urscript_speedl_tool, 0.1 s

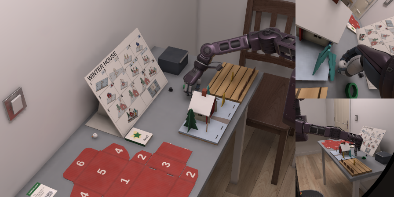R 145 1206 1511, 0 100 0, -80 0 -61, 21, tips 13 22 105, 21 54 106, 5 56 105, -9 34 51, -18 33 46. Base. Camera 1242, -3 63 78, 100 5 0

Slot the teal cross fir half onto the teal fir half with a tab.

speedl(in_tool([0.005, 0.019, -0.005, 0.00, 0.00, 0.00]), a=5)
rq_move(235)
set_thumb([0.000, 0.000, 0.000])
set_index([0.000, 0.000, 0.000])
set_middle([0.000, 0.000, 0.000])
set_ring([0.000, 0.000, 0.000])
set_little([0.000, 0.000, 0.000])
set_base([0.000, 0.000, 0.00])
